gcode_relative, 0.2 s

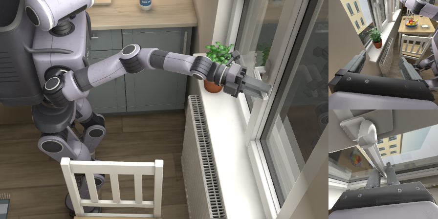R 708 -486 1367, 84 -54 -1, -2 -5 100, 21. L 432 357 1265, 34 -86 -37, -92 -23 -30, 94. Camera 298 -1281 2257, 9 64 -76, 99 -10 3

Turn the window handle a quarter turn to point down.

T1 G91 G1 X2.8 Y5.3 Z-18.0 A7.6 B-0.2 C0.3 S0.2
T2 G91 G1 X-4.8 Y0.9 Z0.8 A-0.1 B-0.3 C0.0 S94.0
